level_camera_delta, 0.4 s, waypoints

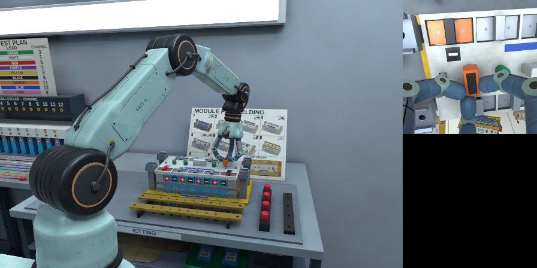R 83 400 1002, -13 99 -7, -67 -4 74, 11, tips 0 -14 130, 18 8 135, -7 2 128. Base. Camera 526, -1 28 96, 100 3 0

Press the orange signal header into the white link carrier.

R500502500502502497489t500512492i475483474m507499497 B500500500
